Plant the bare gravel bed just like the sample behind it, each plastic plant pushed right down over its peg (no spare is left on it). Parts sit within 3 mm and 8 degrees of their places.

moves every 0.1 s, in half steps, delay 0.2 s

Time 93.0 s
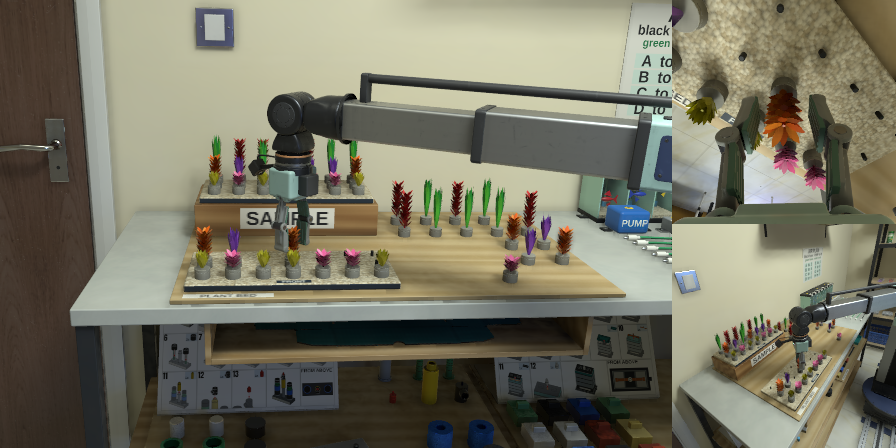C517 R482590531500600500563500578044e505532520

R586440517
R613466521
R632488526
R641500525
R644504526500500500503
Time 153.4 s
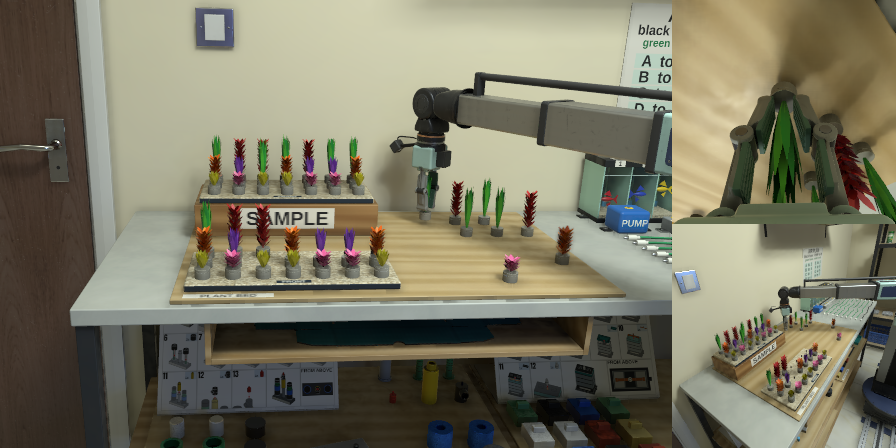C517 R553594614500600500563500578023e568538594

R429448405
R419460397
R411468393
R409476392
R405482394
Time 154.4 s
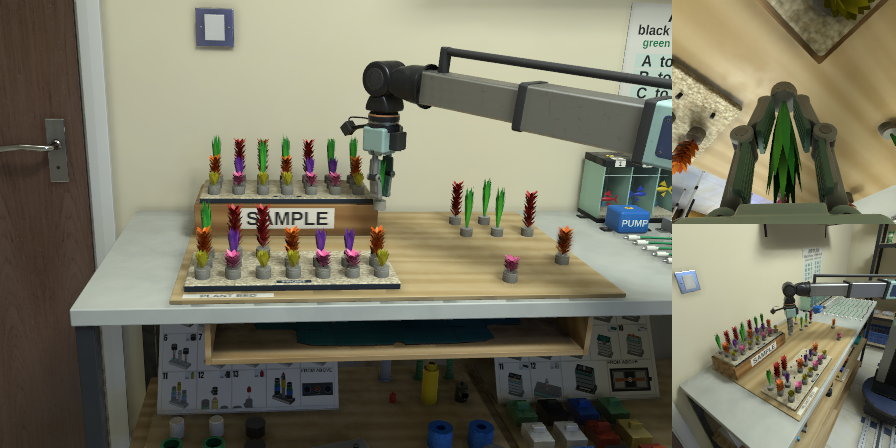C517 R520582576500600500563500578023e539526559

R392496407
R390496408
R389496409
R387498415
R391500420
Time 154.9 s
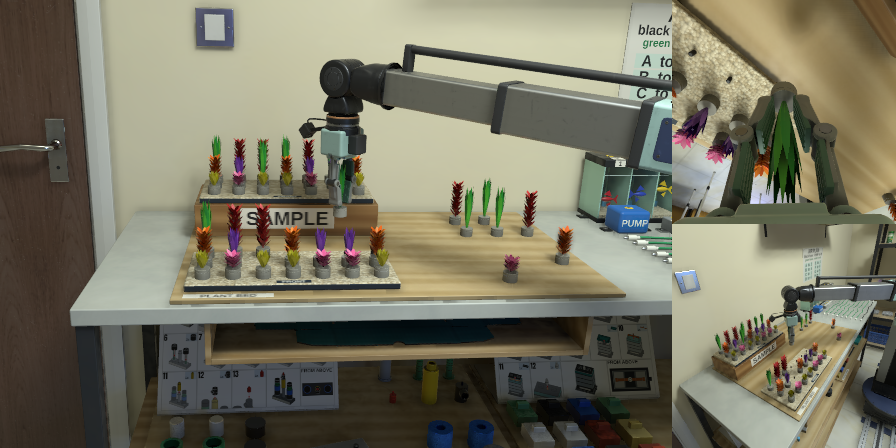C517 R499581558500600500563500578023e520526544

R406502434
R425504448
R454504468
R475502483
hold
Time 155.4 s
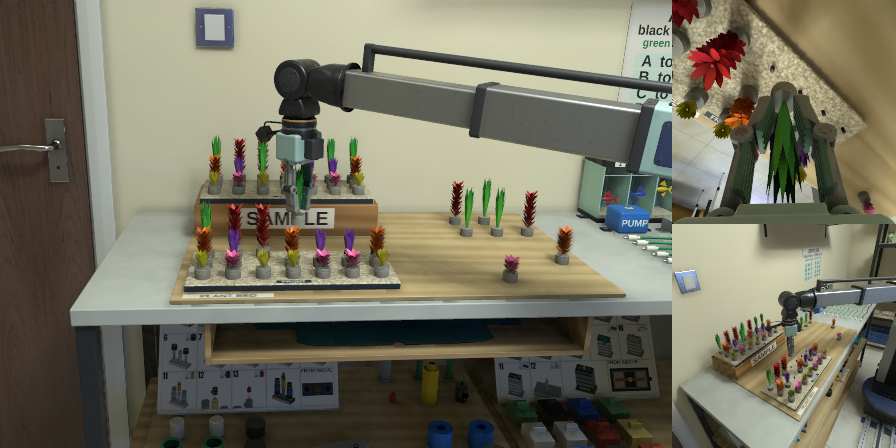C517 R482581545500600500563500578023e504526533

hold
hold
hold
R500522500
R500544500
R500562500
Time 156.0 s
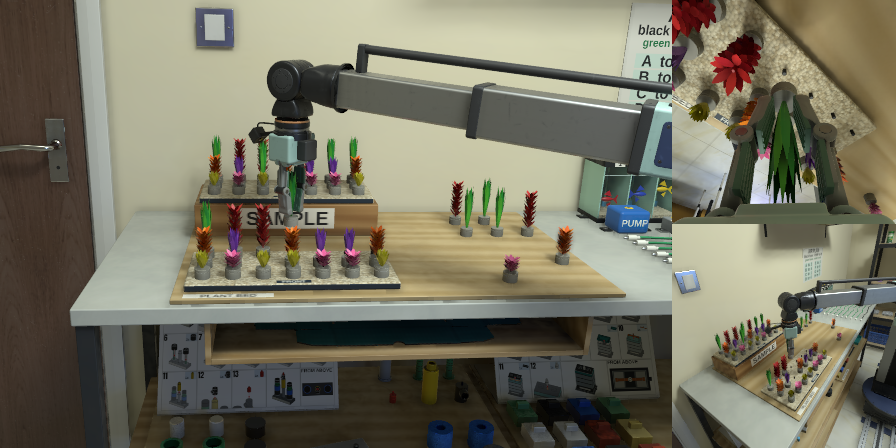C517 R480582544500600500563500578023e502526532

R500568500
R500556500
R501546502
R501538502
R500534500
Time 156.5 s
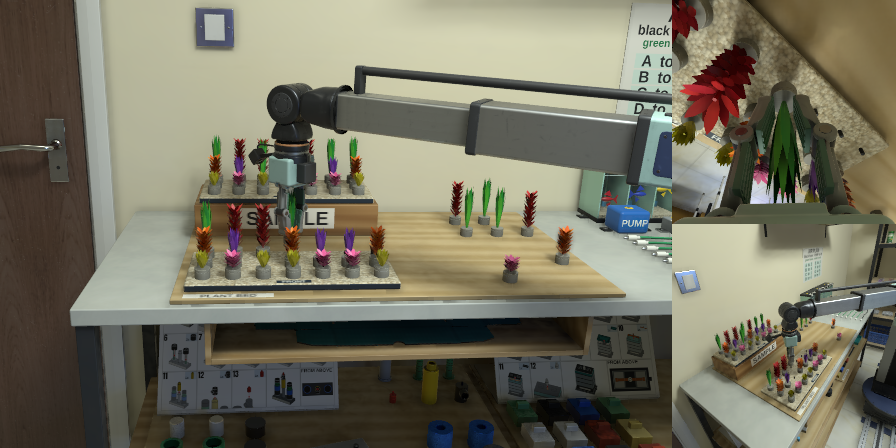C517 R480593544500600500563500578023e502537532

R500524500
hold
hold
hold
R500508500499500498518
hold
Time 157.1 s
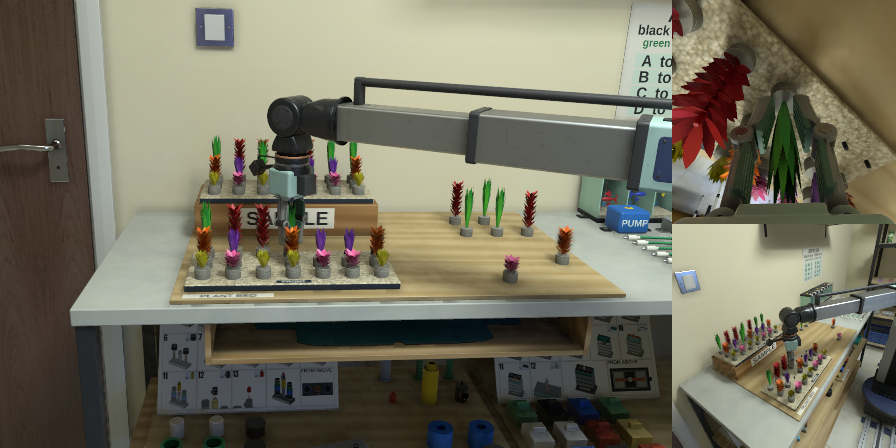C517 R480597544500600500563500578023e503540532

hold
R500502500500500500500
hold
hold
R500482500
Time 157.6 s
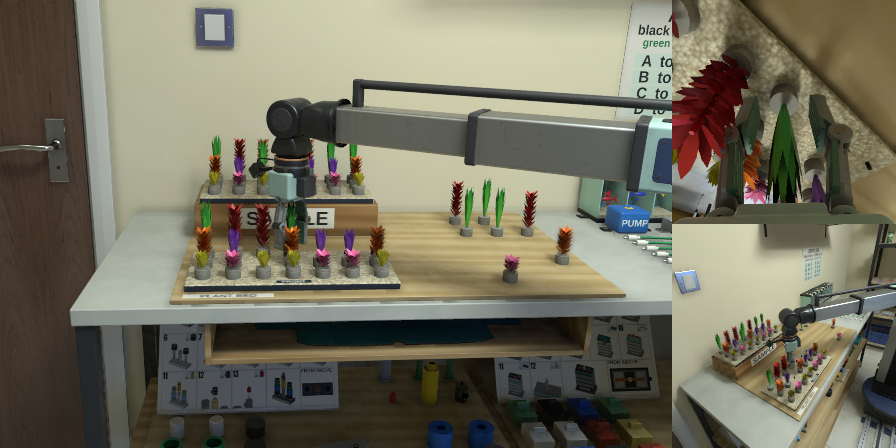C517 R480598544500600500563500578044e502541532

R500448500
R500410500
R500380500
R504368502
R509370506
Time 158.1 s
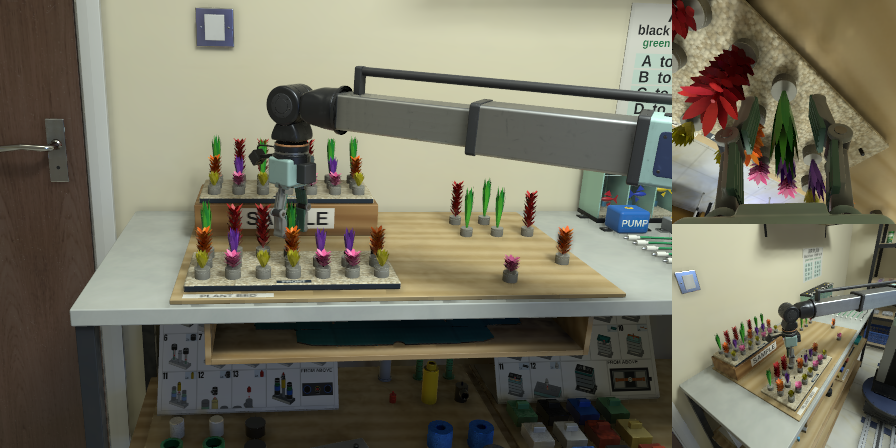C517 R480587544500600500563500578044e502531532

R524390520500500500503
R544424536
R567456555500500500504
R590484571
R604498583
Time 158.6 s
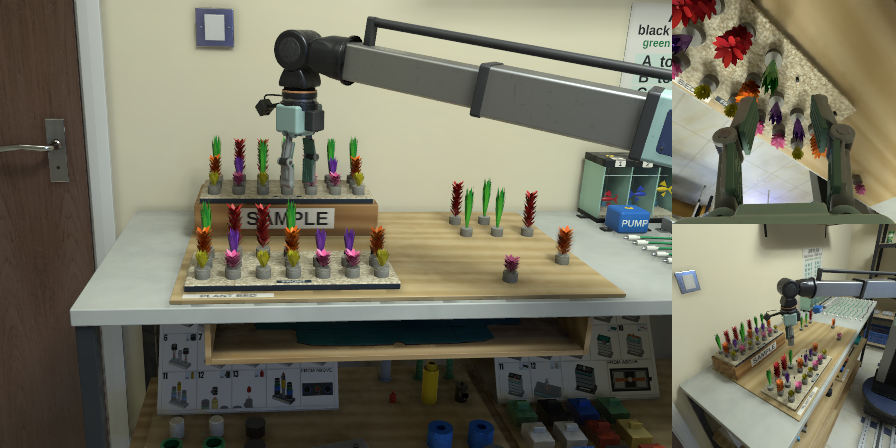C517 R486567549500600500563500578048e508513536

R613504590
R614508591
R615508593
R615510593
R617508592
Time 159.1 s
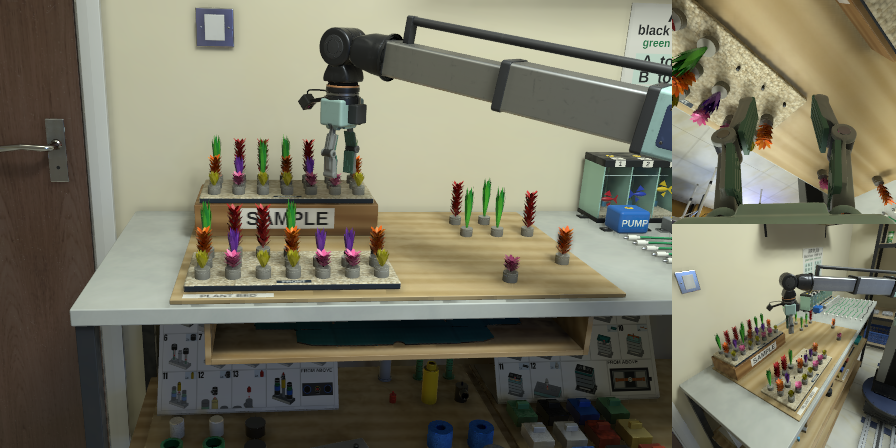C517 R507567566500600500563500578048e527514551

R617508592
R617508592
R615510593
R615512593
R615512593
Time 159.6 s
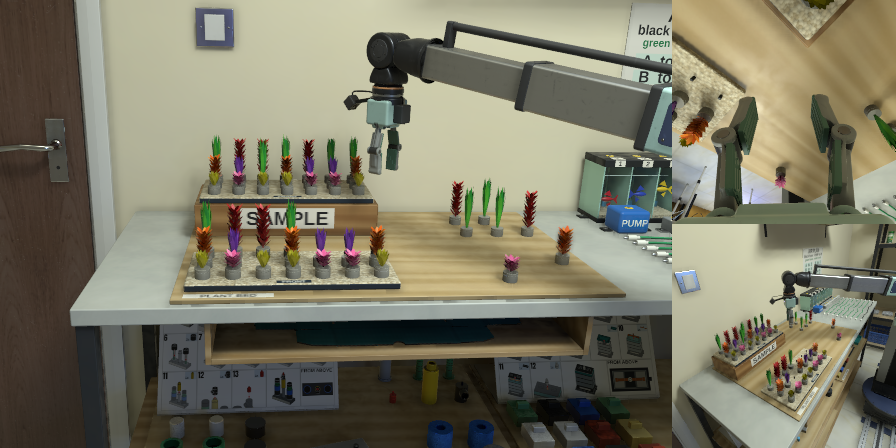C517 R530569584500600500563500578048e548515567

R617514592
R617516592
R617518592
R614522591
R610528589
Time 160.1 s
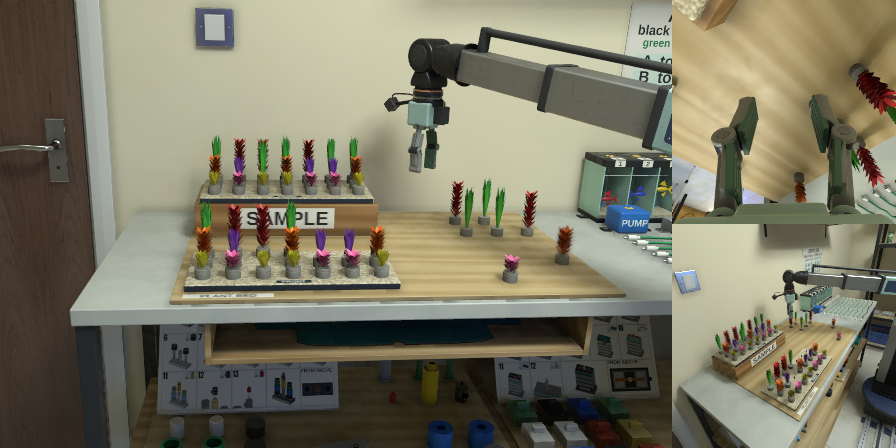C517 R553572603500600500563500578048e568518583

R598534578
R576538561
R552534541
R528524522
hold
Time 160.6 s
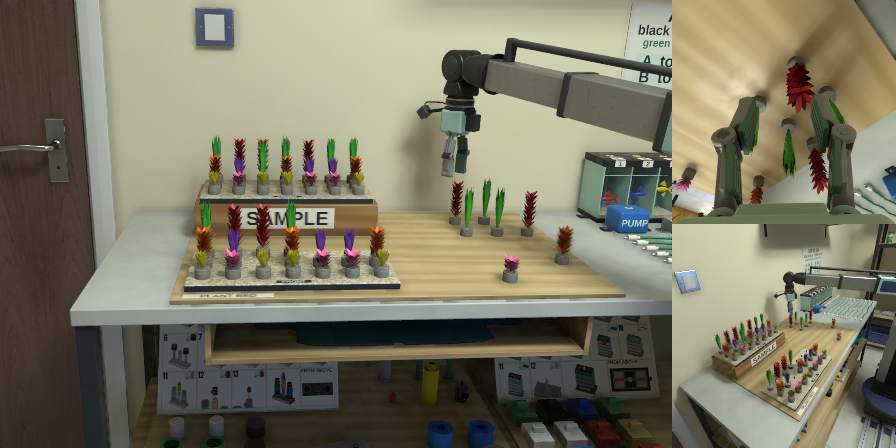C517 R571578617500600500563500578048e583523596

hold
hold
hold
R500536500
R500574500
R500604500
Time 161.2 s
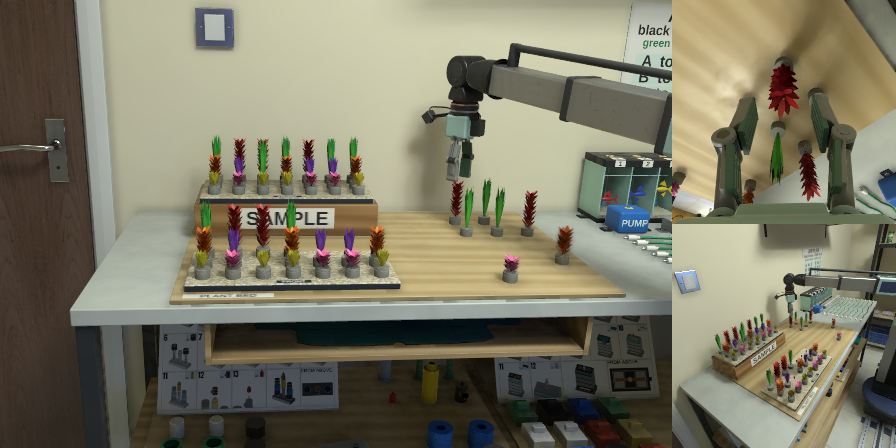C517 R572580618500600500563500578048e585526597

R500610500
R500588500
R500558500
R500530500
hold
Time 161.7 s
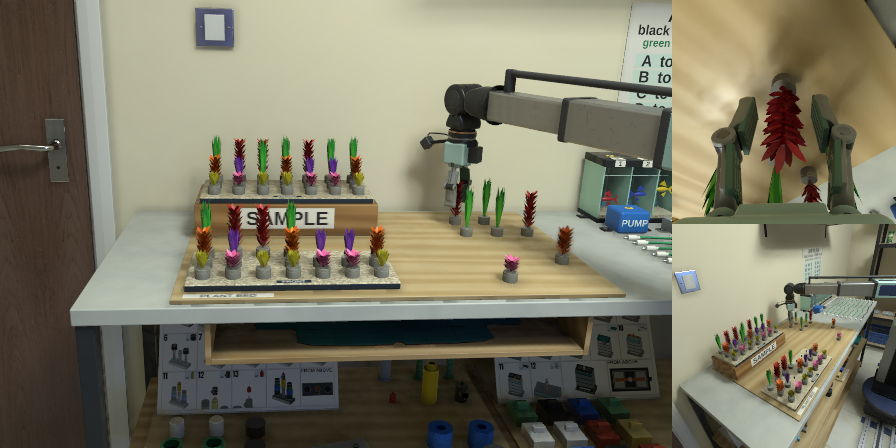C517 R572598618500600500563500578048e585541597

hold
R500500500500500500472
hold
hold
hold
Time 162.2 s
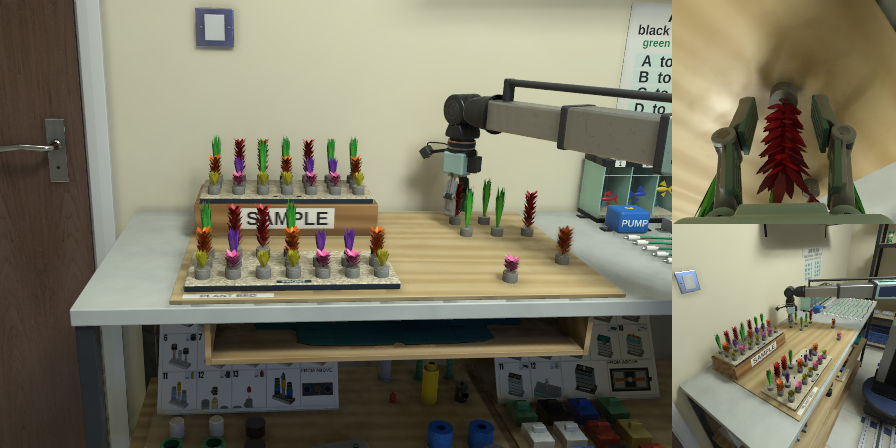C517 R572600618500600500563500578048e585543597

hold
hold
R499496498
R493476493
R483452485
R465436467
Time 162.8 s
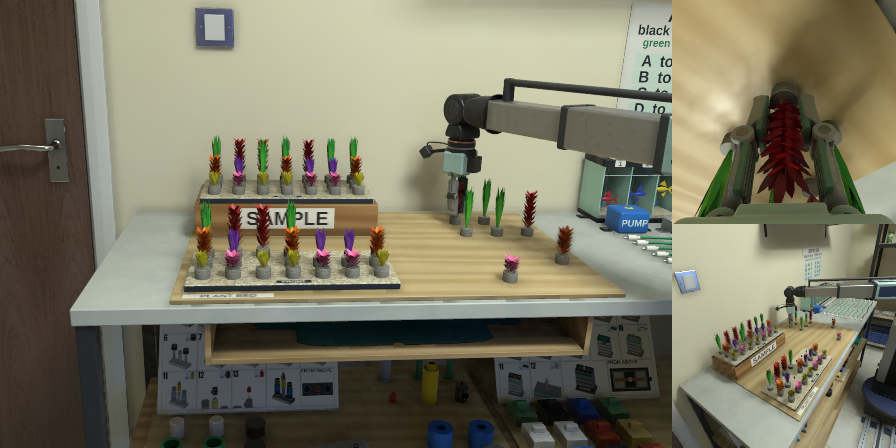C517 R572600618500600500563500578025e585542596

R445432450
R423438430
R410448417
R399460407
R397468404
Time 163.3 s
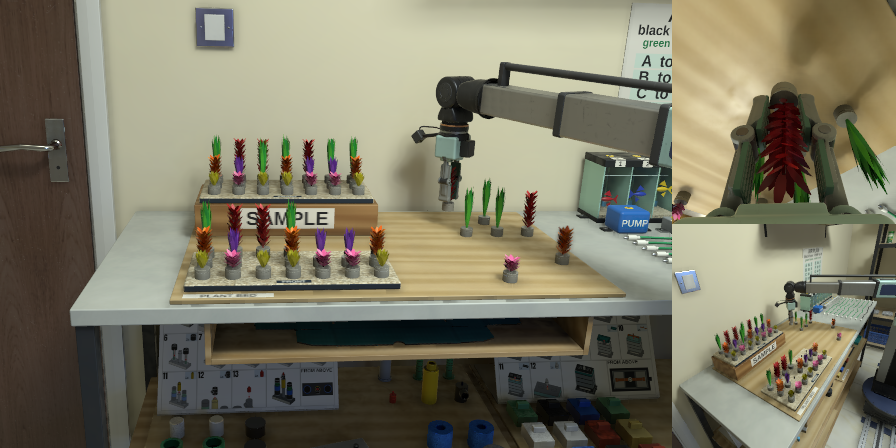C517 R563588610500600500563500578025e575532587

R395476401
R393484402
R393488402
R391490401
R392492400
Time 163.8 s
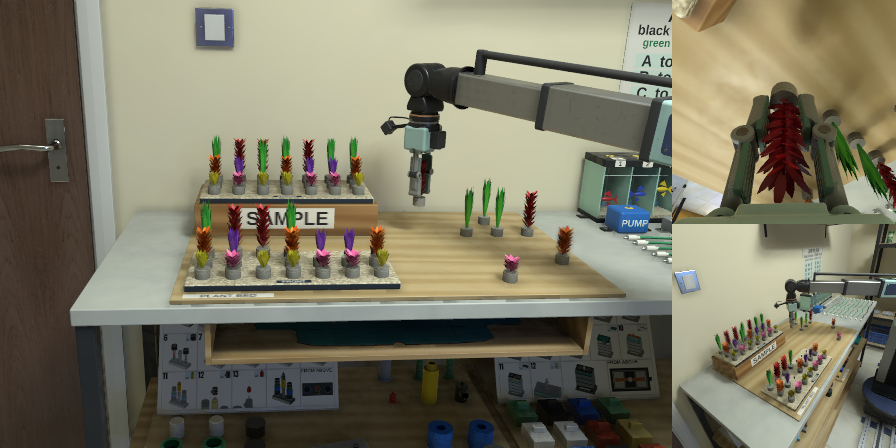C517 R543583591500600500563500578025e557527570

R392494400
R392494400
R392496400
R391496401
R392496400
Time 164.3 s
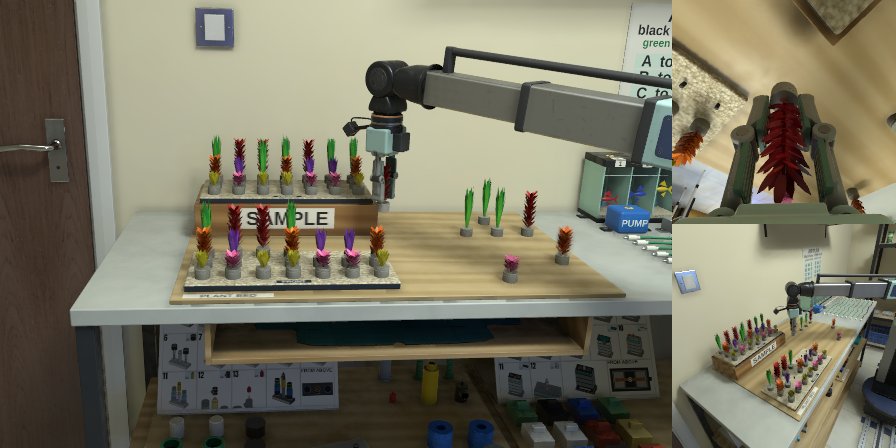C517 R521581571500600500563500578025e538526553

R394498403
R398498406
R412502420
R431504435
R456504459
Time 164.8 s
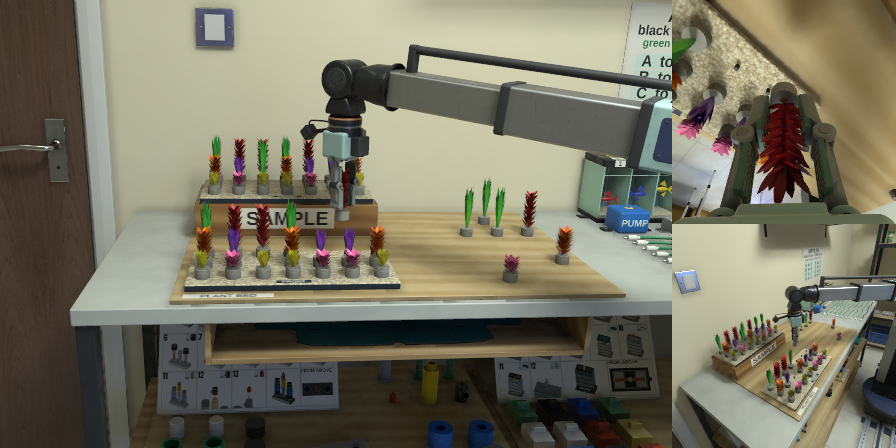C517 R501581552500600500563500578025e520526537

hold
hold
hold
hold
R500522500
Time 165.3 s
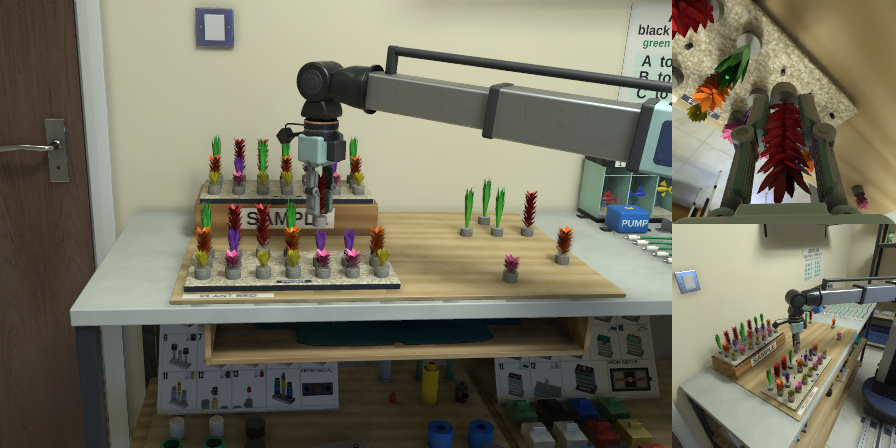C517 R493581546500600500563500578025e515526533

R500544500
R500562500
R500566500
R500556500
R500544500
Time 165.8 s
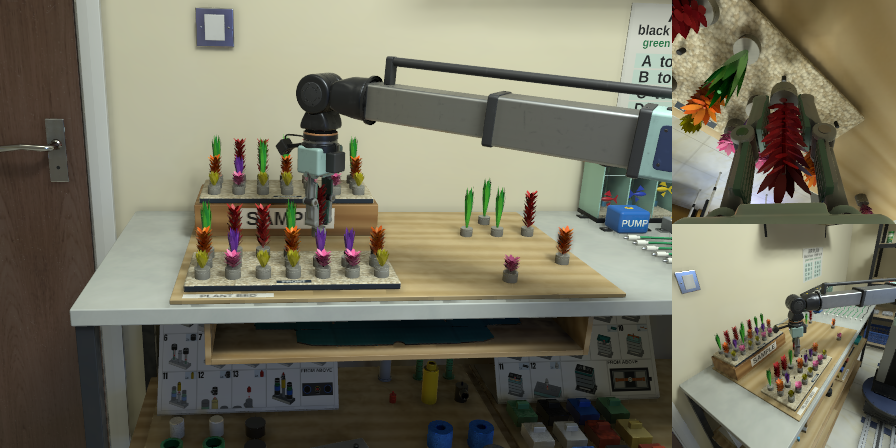C517 R493589545500600500563500578025e515533533

R500538500
R500532500
R500524500
hold
hold
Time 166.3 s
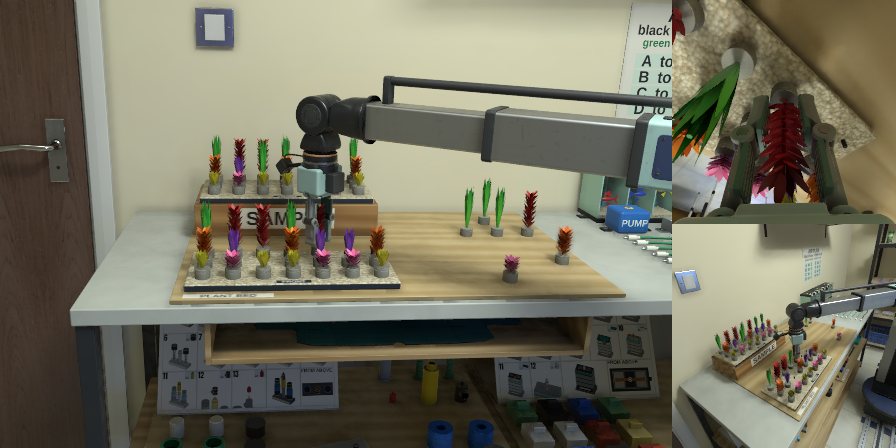C517 R493597545500600500563500578025e515540533

hold
R500508500500500500519
hold
hold
hold
hold
